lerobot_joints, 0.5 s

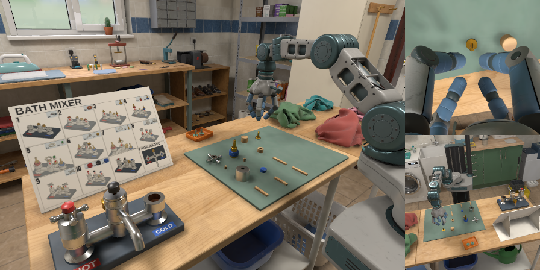R joints 21 -22 48 55 -2 76 -41, 726 -40 121, 2 1 -100, 71 71 2, 32, tips 0 -26 157, 25 0 157, 0 25 158, -26 0 158. Torso joints 571. Base. Camera -105 592 478, 84 -36 -41, -39 -92 2
{"j1.pos": 20.7, "j2.pos": -22.3, "j3.pos": 48.1, "j4.pos": 54.9, "j5.pos": -2.3, "j6.pos": 75.9, "j7.pos": -41.2, "grip.pos": 20, "thumb_x.pos": 0.0, "thumb_y.pos": -25.7, "thumb_z.pos": 157.0, "index_x.pos": 25.2, "index_y.pos": 0.0, "index_z.pos": 157.3, "middle_x.pos": 0.0, "middle_y.pos": 25.5, "middle_z.pos": 157.6, "ring_x.pos": -25.5, "ring_y.pos": 0.0, "ring_z.pos": 157.7, "t1.pos": 571.4, "forward.pos": 0.0, "left.pos": 0.0, "turn_left.pos": 0.0}

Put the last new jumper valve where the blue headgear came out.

{"j1.pos": 21.3, "j2.pos": -22.8, "j3.pos": 49.0, "j4.pos": 56.2, "j5.pos": 0.5, "j6.pos": 75.0, "j7.pos": -43.8, "grip.pos": 20, "thumb_x.pos": 0.0, "thumb_y.pos": -26.3, "thumb_z.pos": 157.0, "index_x.pos": 25.9, "index_y.pos": 0.0, "index_z.pos": 157.2, "middle_x.pos": 0.0, "middle_y.pos": 25.7, "middle_z.pos": 157.1, "ring_x.pos": -25.8, "ring_y.pos": 0.0, "ring_z.pos": 157.8, "t1.pos": 571.5, "forward.pos": 0.0, "left.pos": 0.0, "turn_left.pos": 0.0}
